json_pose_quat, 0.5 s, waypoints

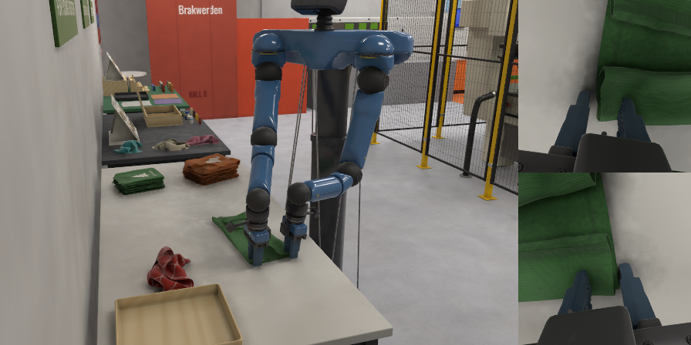R 620 -13 19, -8 -10 -99, 64 76 -12, 34. L 517 74 17, -4 -12 -99, -64 -76 12, 33. Base. Camera 1920 639 800, -85 -42 -31, -44 90 0
{"right": {"position": [0.620, -0.013, 0.019], "rotation": [0.021, -0.341, -0.938, 0.058], "gripper": 0.034}, "left": {"position": [0.517, 0.074, 0.017], "rotation": [0.065, 0.938, -0.341, 0.002], "gripper": 0.033}, "base": [0.000, 0.000, 0.000]}

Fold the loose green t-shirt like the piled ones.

{"right": {"position": [0.620, -0.013, 0.014]}, "left": {"position": [0.517, 0.074, 0.015]}}
